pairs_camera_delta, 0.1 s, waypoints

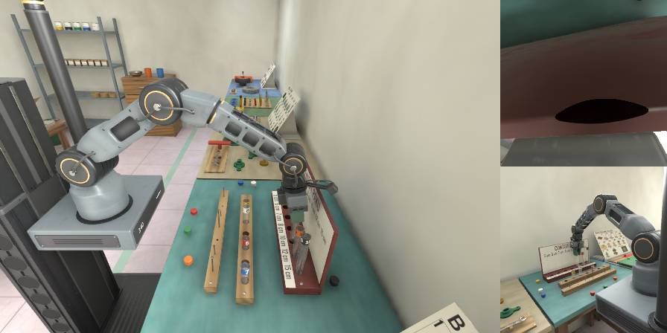R 137 143 697, 15 86 49, 1 50 -87, 21. Base. Camera 1388, 2 -87 -50

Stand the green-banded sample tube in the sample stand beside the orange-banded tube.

position x=-1 y=+4 z=+2 rotation rx=-0.1 ry=+0.1 rz=-0.1 grip=-5
